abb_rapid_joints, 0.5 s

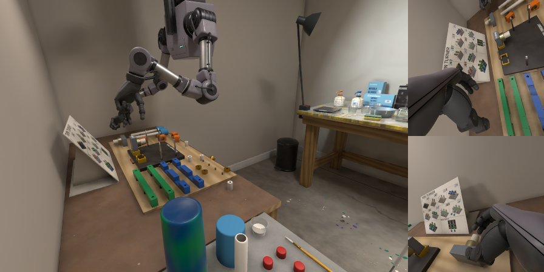R joints -1 31 71 106 -55 -25, 425 -305 122, 0 87 -50, 100 0 0, 39, tips 15 20 124, 23 74 125, 5 74 126, -11 40 66, -27 38 59. L joints 9 20 119 31 -103 -49, 450 343 298, 4 38 -93, -52 80 30, 65, tips 15 -7 125, 24 -86 125, 5 -87 125, -11 -40 66, -27 -37 60. Torso joints 796. Base. Camera 607 1114 466, -49 -81 -32, -85 53 -5
T_ROB_R: MoveAbsJ [-1.4,30.9,70.9,105.8,-55.3,-24.9], vmax, fine, tool0;
T_ROB_R: g_MoveTo 38.8;
T_ROB_R: Set_thumb [15.3,19.9,124.1];
T_ROB_R: Set_index [22.9,73.8,125.4];
T_ROB_R: Set_middle [5.0,73.5,125.7];
T_ROB_R: Set_ring [-11.3,40.3,66.0];
T_ROB_R: Set_little [-27.1,37.7,59.2];
T_ROB_L: MoveAbsJ [8.6,20.2,118.7,31.0,-102.8,-49.1], vmax, fine, tool0;
T_ROB_L: g_MoveTo 64.7;
T_ROB_L: Set_thumb [15.1,-7.1,124.6];
T_ROB_L: Set_index [24.1,-86.5,125.3];
T_ROB_L: Set_middle [5.0,-87.3,125.1];
T_ROB_L: Set_ring [-11.3,-40.3,66.0];
T_ROB_L: Set_little [-27.0,-37.5,59.6];
Set_torso [796.1];
Set_base [0.0,0.0,0.0];

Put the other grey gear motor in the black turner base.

T_ROB_R: MoveAbsJ [2.9,28.0,60.8,106.1,-57.7,-31.9], vmax, fine, tool0;
T_ROB_R: g_MoveTo 39.0;
T_ROB_R: Set_thumb [15.5,20.2,124.1];
T_ROB_R: Set_index [22.8,73.4,125.2];
T_ROB_R: Set_middle [5.0,73.6,125.7];
T_ROB_R: Set_ring [-11.5,40.2,65.4];
T_ROB_R: Set_little [-27.3,37.6,59.3];
T_ROB_L: g_MoveTo 64.8;
T_ROB_L: Set_thumb [15.3,-7.1,124.5];
T_ROB_L: Set_index [24.5,-86.3,125.6];
T_ROB_L: Set_middle [5.0,-87.8,125.2];
T_ROB_L: Set_ring [-11.3,-40.3,65.3];
T_ROB_L: Set_little [-27.1,-37.2,59.8];
Set_base [-0.1,-0.4,0.0];
